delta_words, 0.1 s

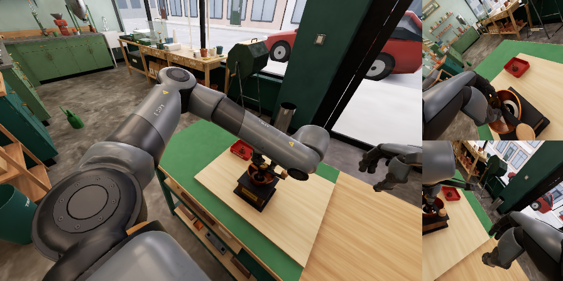R 415 333 241, 1 100 -1, 26 1 97, 42, tips 17 18 124, 26 75 125, 6 76 125, -13 40 67. L 195 451 380, 1 100 0, 59 0 -80, 25, tips 17 -25 123, 25 -67 125, 6 -66 125, -13 -40 66. Camera 1470, 0 66 75, 100 0 0

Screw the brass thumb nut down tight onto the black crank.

R right 0 open 1t500500500i500500500m500500500r500500500 L right 0 cw 5 close 19t504466487i499514495m500515494r500500497
